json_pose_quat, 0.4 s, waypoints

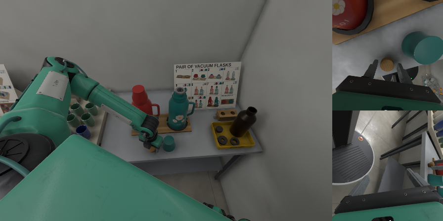R 218 -59 -6, -5 73 -68, 32 65 69, 110. L 380 251 33, -1 1 -100, 3 -100 -1, 56. Base. Head 27 50. Camera 121 36 735, 57 29 -77, 45 -89 0
{"right": {"position": [0.218, -0.059, -0.006], "rotation": [0.087, -0.141, -0.905, -0.392], "gripper": 0.110}, "left": {"position": [0.380, 0.251, 0.033], "rotation": [0.005, -1.000, -0.014, 0.005], "gripper": 0.056}, "base": [0.000, 0.000, 0.000], "head": [0.470, 0.872]}

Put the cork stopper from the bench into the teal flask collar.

{"right": {"rotation": [0.086, -0.140, -0.905, -0.393]}, "left": {"position": [0.380, 0.251, 0.028], "rotation": [0.004, -1.000, -0.014, 0.001], "gripper": 0.017}}
